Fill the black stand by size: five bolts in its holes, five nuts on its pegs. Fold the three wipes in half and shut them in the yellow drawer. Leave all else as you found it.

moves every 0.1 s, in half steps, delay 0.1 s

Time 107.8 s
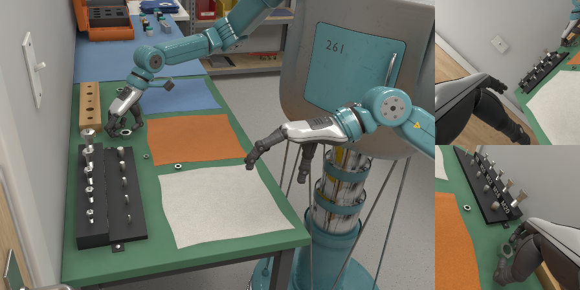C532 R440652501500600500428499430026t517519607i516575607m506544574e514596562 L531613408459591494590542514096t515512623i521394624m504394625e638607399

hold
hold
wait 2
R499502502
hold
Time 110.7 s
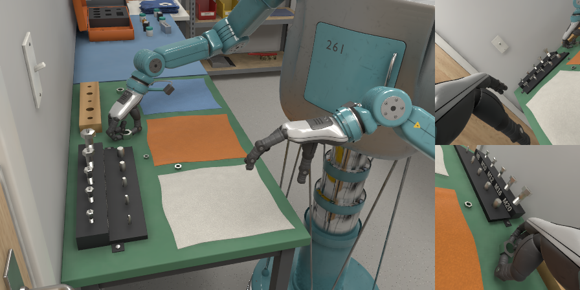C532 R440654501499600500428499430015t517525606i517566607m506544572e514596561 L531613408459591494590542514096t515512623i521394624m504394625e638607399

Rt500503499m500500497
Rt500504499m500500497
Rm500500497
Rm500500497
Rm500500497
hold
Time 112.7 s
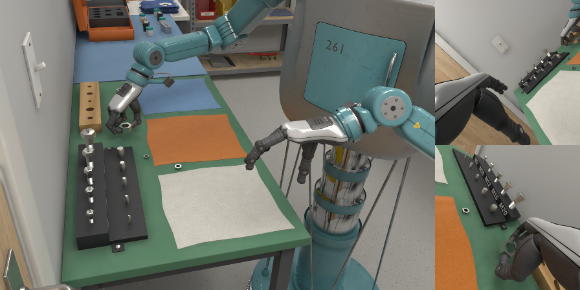C532 R440649501500600500428499430015t517526606i517567608m506545562e513595563 L531613408459591494590542514096t515512623i521394624m504394625e638607399

R500470479500488500500
R501466473500484500500
R503472470501482498500
R501480469501476498500
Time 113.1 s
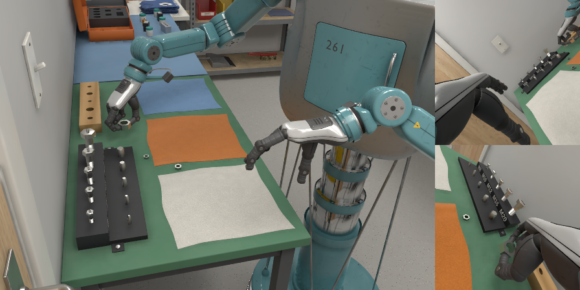C532 R440643496500600500436500423015t517526607i517567608m506545562e509592563 L531613408459591494590542514096t515512623i521394624m504394625e638607399

R502490467500472500500
R500496468500470500500
R501496466500468500500
R502496467500466500500
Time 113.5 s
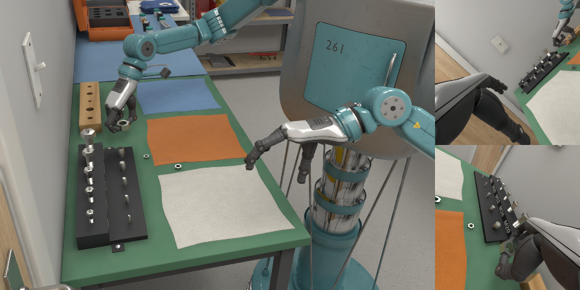C532 R441641489500600501454500411015t517526607i517567608m506545562e502589560 L531613408459591494590542514096t515512623i521394624m504394625e638607399

R502498467498470499500
R502498464500476500500
R501500462500482500500
R502502460500490500500
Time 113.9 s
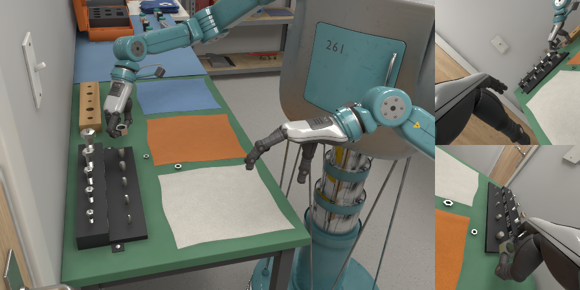C532 R441641482500600501471500404015t517526607i517567608m506545562e496588555 L531613408459591494590542514096t515512623i521394624m504394625e638607399

R504506461
R503512463
R501516466
R501512478
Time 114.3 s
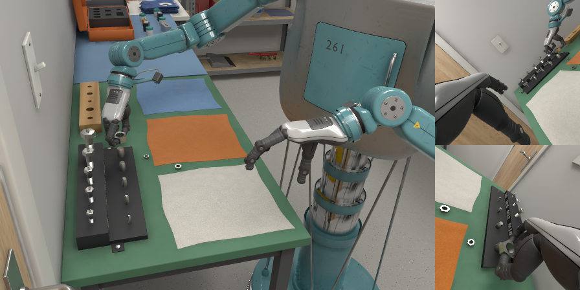C532 R441643474500600501472500404015t517526607i517567608m506545562e495591549 L531613408459591494590542514096t515512623i521394624m504394625e638607399

Ri501494498
R500500500500498500500
hold
hold
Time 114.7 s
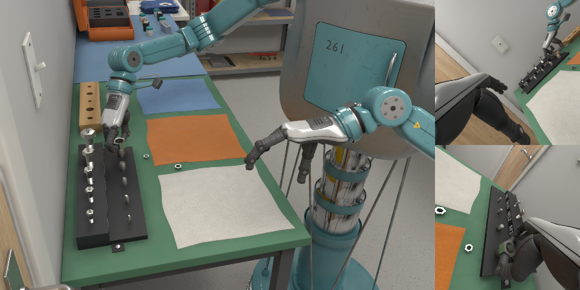C532 R442644473500600500473500404015t517526607i517567608m506545562e494592548 L531612408459591494590542514096t515512623i521394624m504394625e638607399

hold
hold
R503502499
R503504499
R503506499
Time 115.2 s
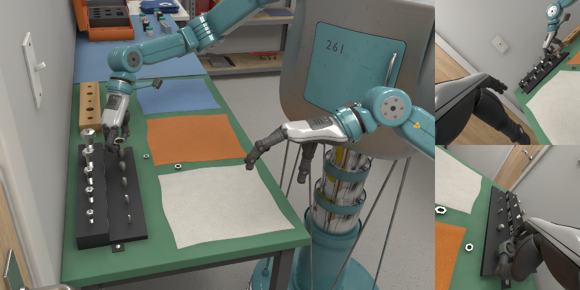C532 R442644473500600500473500404015t517526607i517567608m506545562e495592548 L531613408459591494590542514096t515512623i521394624m504394625e638607399

R500504500
R500504500
R500504500
R500506500
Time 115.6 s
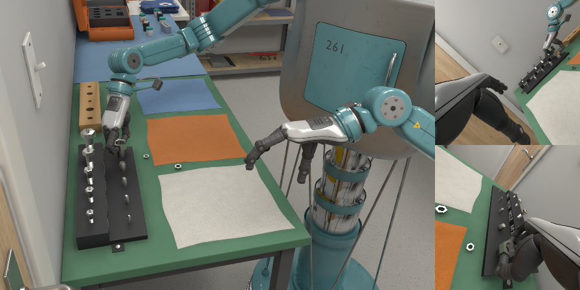C532 R442645473500600500473500404015t517526607i517567608m506545562e495592548 L531613408459591494590542514096t515512623i521394624m504394625e638607399

R500506500
R500506500
R500508500
R500508500
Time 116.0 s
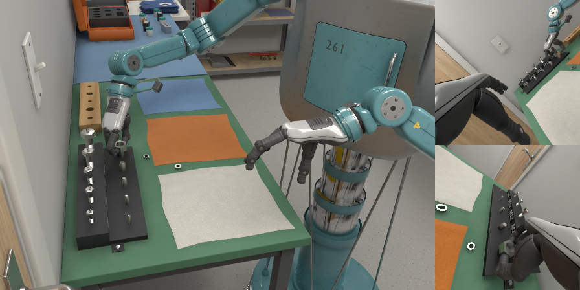C532 R442647473500600500473500404015t517526607i517567608m506545562e495593548 L531613408459591494590542514096t515512623i521394624m504394625e638607399

R500508500
R500508500
R500508500
R500506500
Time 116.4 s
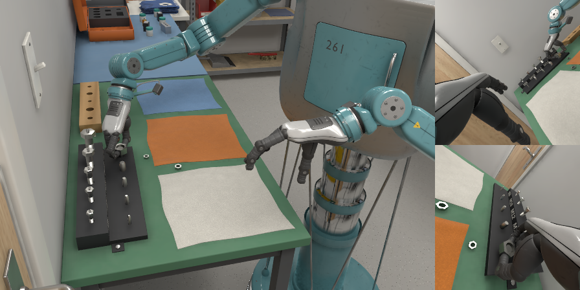C532 R442649473500600501473501404015t517526607i517567608m506545562e495593547 L531613408459591494590542514096t515512623i521394624m504394625e638607399

R500506500
R500508500
hold
hold
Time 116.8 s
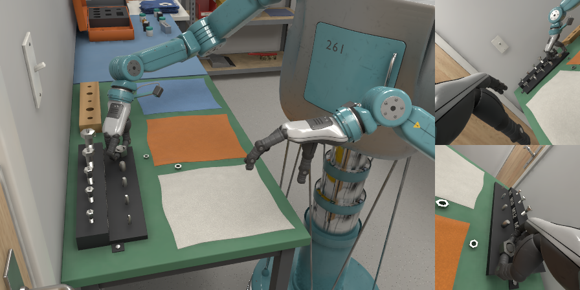C532 R442650473500600500473500404015t517526607i517567608m506545562e496594547 L531613408459591494590542514096t515512623i521394624m504394625e638607399

R500500500
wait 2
R500502500
R500504500
R500504500
R500502500
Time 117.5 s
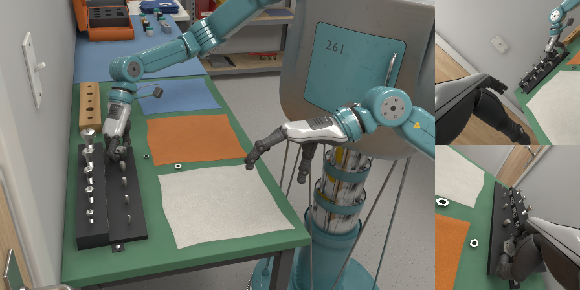C532 R442651473500600500473500404015t517526607i517567608m506545562e496594546 L531613408459591494590542514096t515512623i521394624m504394625e638607399

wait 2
Rt500501500i501497499
Rt500500501i500499500
Rt500499500i500501500
R500500500t500498500i500502500
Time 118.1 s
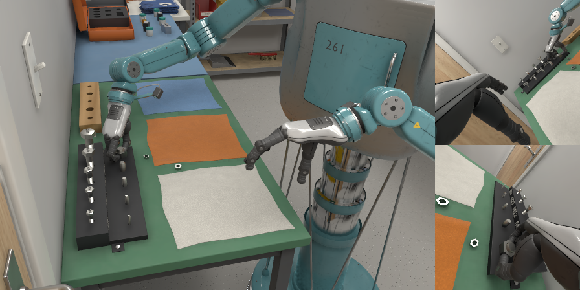C532 R442651473500600500473500404016t517525608i517567608m506545562e496594546 L531613408459591494590542514096t515512623i521394624m504394625e638607399

Rt500497500i500503500
Rt499497500i499503499
Rt499495500i499506500m500499504
Rt499497499i499505499m500498507
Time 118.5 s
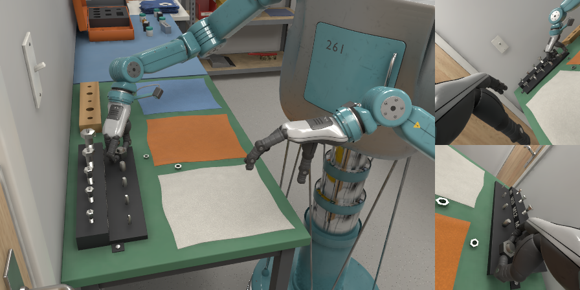C532 R442651473500600500473500404021t517522607i517570608m506545562e496594546 L531613408459591494590542514096t515512623i521394624m504394625e638607399

Rt500498499m500499509
Rm500500507
Rm500500505
Rm500500503
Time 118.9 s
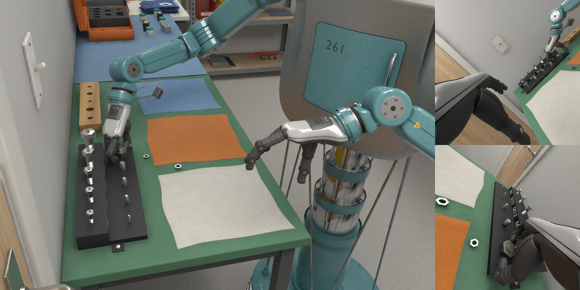C532 R442651473500600500473500404025t516519606i516575607m506543571e496594546 L531613408459591494590542514096t515512623i521394624m504394625e638607399

Rm500501503
Rm500501503
Rm500501504
R503500499
R503486499
R502472501
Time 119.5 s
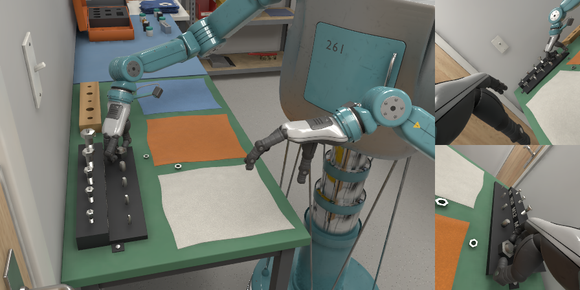C532 R442649473500600500473501404025t516519606i516575607m506544576e495594547 L531613408459591494590542514096t515512623i521394624m504394625e638607399

R500460504m500500499
R500458509
R501462526
R501466544
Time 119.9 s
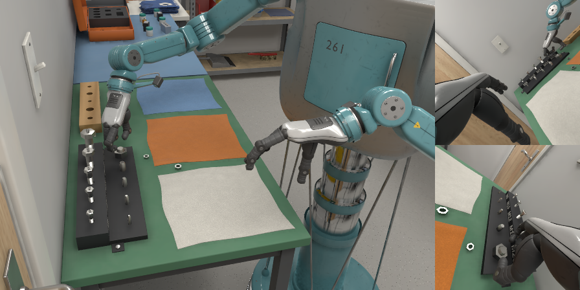C532 R442640476500600501473500404025t516519606i516575607m506544575e495590551 L531613408459591494590542514096t515512623i521394624m504394625e638607399

R499478555500502500500
R497490558
R495498559500506500500m500500499
R493500562501508498500
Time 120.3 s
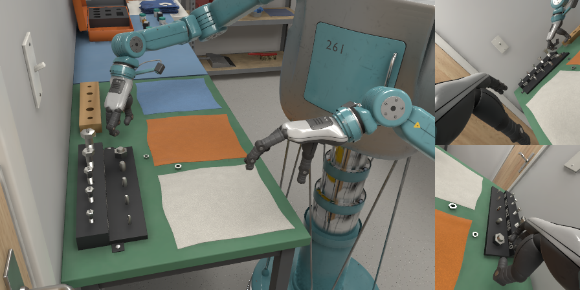C532 R441638488500600500470500405025t516519606i516575607m506544575e498586560 L531613408459591494590542514096t515512623i521394624m504394625e638607399

R490500568501512498500t500502500i500498500m500499498
R488502574500516500500t500501500i500499500m500499500
R486502577500520500500t500501500i500498500m500500499e536502529
R485502579500522500500m500500501
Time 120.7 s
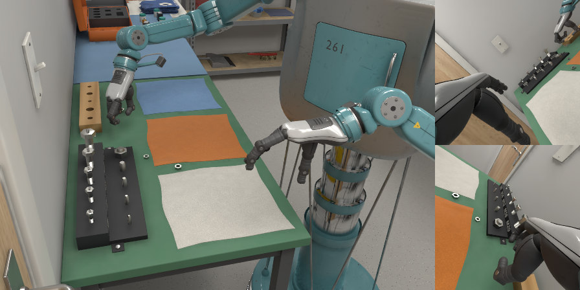C532 R439638502500600500461500408023t517520606i516574607m506543574e504584566 L531613408459591494590542514096t515512623i521394624m504394625e638607399

R482500582500526500500i500498500m500501500
R481500583502528501500i500500501m500500501
R480502585503528499500
R480502585501528498500i500499500
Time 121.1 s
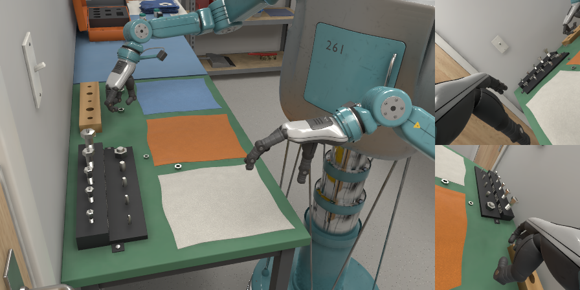C532 R435638519500600500444500417023t516521606i517573608m506544574e511585571 L531612408459591494590542514096t515512623i521394624m504394625e638607398

R478500584500530500500t500501500i500500499
R480502585502530501500i500499499
R479502582502526501500
R480502581500524500500
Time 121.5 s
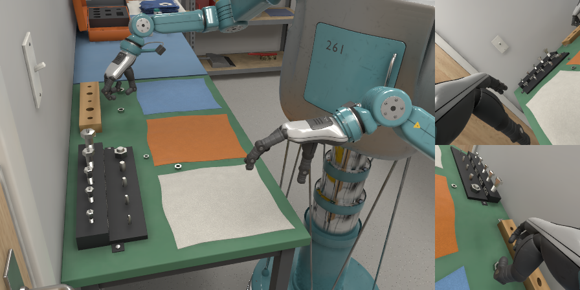C532 R431639537500600500428500431021t516521606i517572607m506544574e515584573 L531612408459591494590542514096t515512623i521394624m504394625e638607399

R479502578500522500500
R481502574502520501500
R482502568502518501500
R484500565502514501500
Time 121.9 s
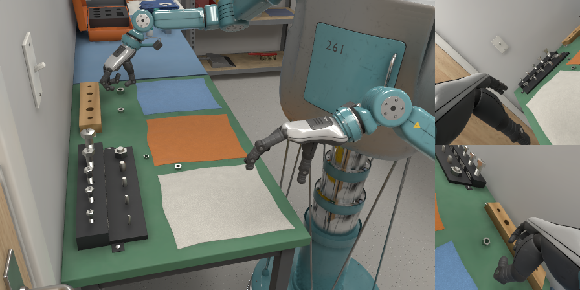C532 R427639552500600500419500442021t516521606i517572607m506544574e516584574 L531613408459591494590542514096t515512623i521394624m504394625e638607399

R486500561500510500500t500502500i500498500m500500499
R488502555t501500500i500500501m500500499
R489508549t500501500m499500500
R492516543m500500501
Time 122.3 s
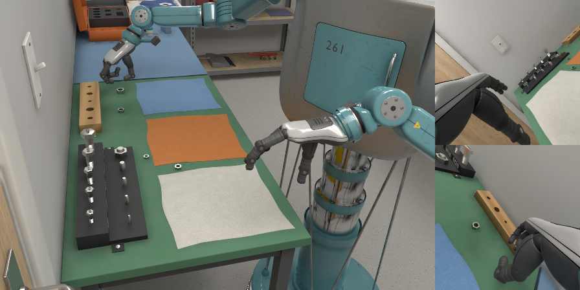C532 R425640564500600499416500445020t517522606i517571608m506544574e513583574 L531613408459591494590542514096t515512623i521394624m504394625e638607399

R494528540503502499500
R494536536
R494538531
R495532525
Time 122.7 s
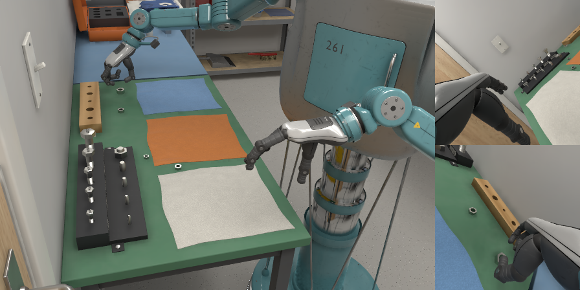C532 R423647572501600500416501446020t517523606i517572608m506544575e509583571 L531613408459591494590542514096t515512623i521394624m504394625e638607399

R497518514
R499506506
hold
R500500500
hold
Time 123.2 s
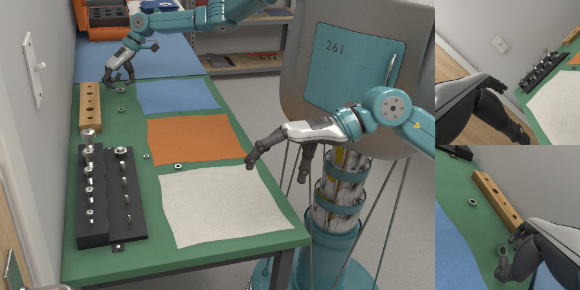C532 R423649574501600500416501446020t517523606i517572608m506544575e507583570 L531613408459591494590542514096t515512623i521394624m504394625e638607399

hold
R500502500
R500504500
R498508499
R498510499
R500512500
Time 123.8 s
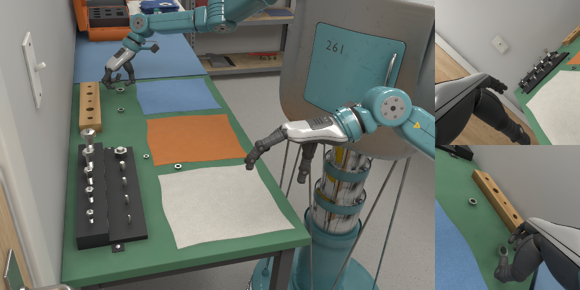C532 R423650574501600500416501446020t517523606i517572608m506544575e507584569 L531613408459591494590542514096t515512623i521394624m504394625e638607399

R500512500
R500512500
R498512499
R498512499
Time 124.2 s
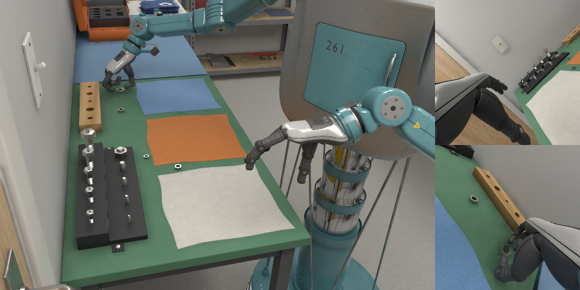C532 R423652574501600500416501446020t517523606i517572608m506544575e506585568 L531613408459591494590542514096t515512623i521394624m504394625e638607399

R500508500
R500504500
hold
hold
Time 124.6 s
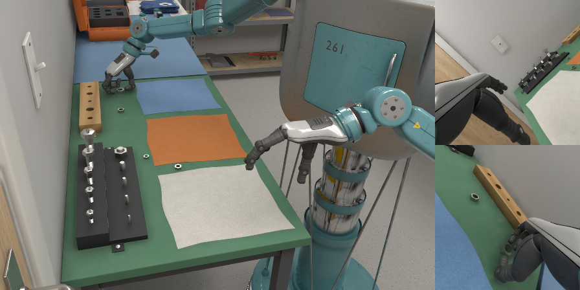C532 R423654573501600500416501446020t517523606i517572608m506544575e505585567 L531613408459591494590542514096t515512623i521394624m504394625e638607399

hold
hold
R500502500
R500504500
hold
R502504501
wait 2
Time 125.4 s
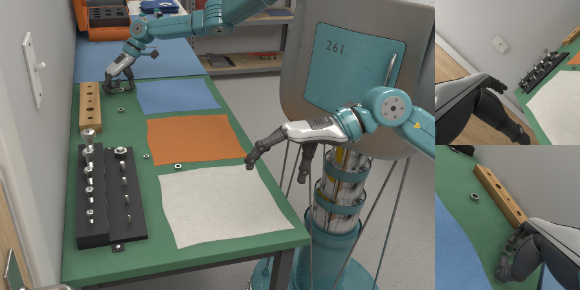C532 R423654573500600500416500446020t517523606i517572608m506544575e505585567 L531613408459591494590542514096t515512623i521394624m504394625e638607399

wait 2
Rt500504500i500496500
Rt501505500i501495500
hold
Ri501495500
Ri500495500
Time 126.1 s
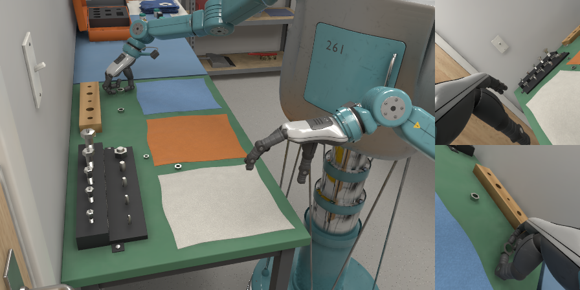C532 R423654574500600500416501446013t517527606i518567607m506544575e505585567 L531613408459591494590542514096t515512623i521394624m504394625e638607399

Rt500501500
Rt500502500i500500501
Rt500499500i500499500m500500499
R500504500t500501499i500497499m500500497
Rt500502499
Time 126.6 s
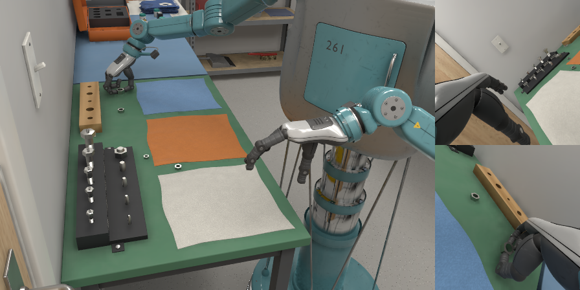C532 R423654573500600500416501446011t517528606i518564607m506544573e505585567 L531613408459591494590542514096t515512623i521394624m504394625e638607399

R500502500t500504499i500495499m500500497
Rm500500497
Ri501495499m500500497
Rt501504499m500500497
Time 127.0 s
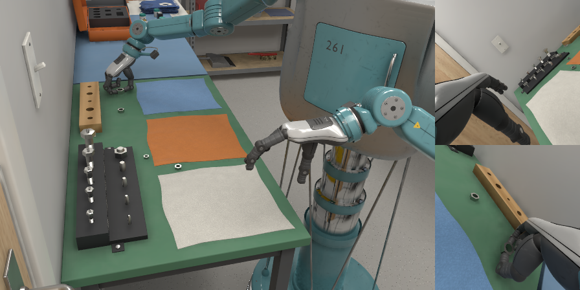C532 R423654573500600500416501446010t517529606i518564607m506544569e505585567 L531613408459591494590542514096t515512623i521394624m504394625e638607399

Rm500500497
Rm500500497
hold
Rm500500497
R503498499
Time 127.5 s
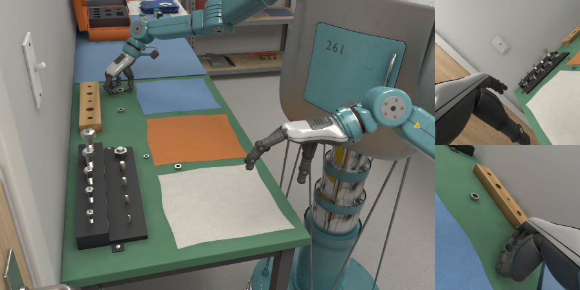C532 R423654573500600500416501446010t518529606i518564607m506544566e505585567 L531613408459591494590542514096t515512623i521394624m504394625e638607399

R503490499
R500482500m500501498
R497478501
R498478499
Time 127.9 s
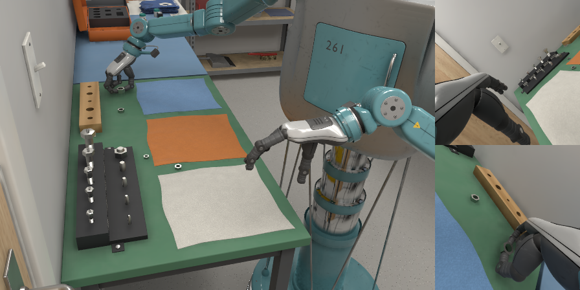C532 R423652573501600501416501446010t518529607i518564608m506544563e506584568 L531613408459591494590542514096t515512623i521394624m504394625e638607399

R500480500
R500486500
hold
hold
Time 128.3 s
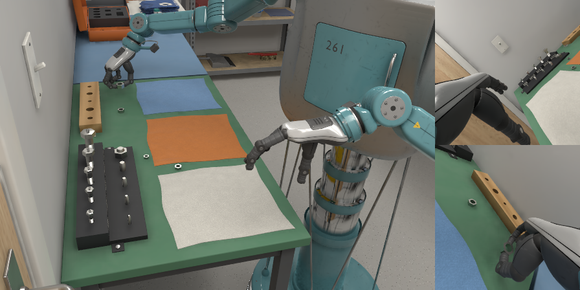C532 R423648573501600500416501446010t518529607i518564608m506545563e507583570 L531613408459591494590542514096t515512623i521394624m504394625e638607399

hold
R500490496499494502500
R503480490499488502500
R503476486500484500500
R504476481500484500500
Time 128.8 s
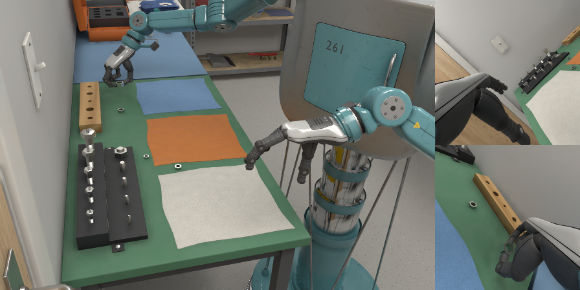C532 R423646572500600500419500442010t518529607i518564608m506545563e508583570 L531613408459591494590542514096t515512623i521394624m504394625e638607399

R505478480500484500500
R507484476498486499500
R507488472498486499500
R508492465500486500500
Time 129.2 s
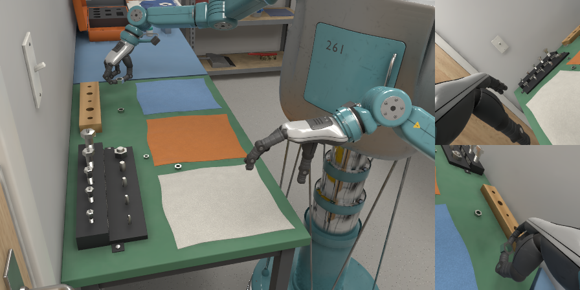C532 R424642568500600500426500433010t518529607i518564608m506545563e508582571 L531613408459591494590542514096t515512623i521394624m504394625e638607399

R510494462500486500500
R513494457500488500500
R513494452498488499500
R516494447498486499500
